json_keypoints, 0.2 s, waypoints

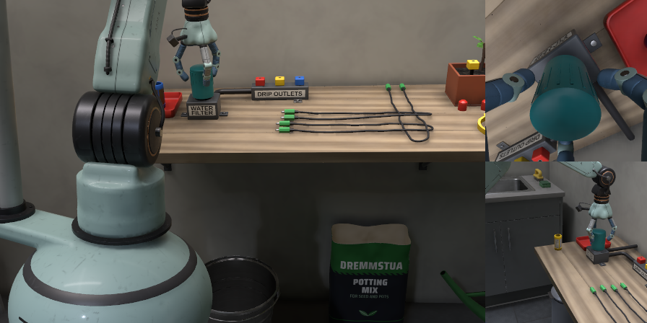R 521 166 109, 0 1 -100, 70 71 1, 68, tips 0 -42 146, 36 21 146, -37 21 147. Camera -715 -557 582, 80 40 -45, 43 -90 -4
{"arm": {"points": [520.6, 165.5, 229.1, 490.1, 134.7, 108.8, 551.8, 197.8, 109.3], "thumb": [0.0, -42.1, 146.1], "index": [36.3, 21.2, 146.3], "middle": [-36.9, 20.6, 146.6]}}

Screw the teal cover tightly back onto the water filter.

{"arm": {"points": [521.1, 165.8, 229.0, 507.9, 124.2, 108.7, 534.2, 208.9, 109.3], "thumb": [0.0, -42.4, 146.2], "index": [36.0, 21.1, 146.3], "middle": [-37.0, 20.6, 146.6]}}
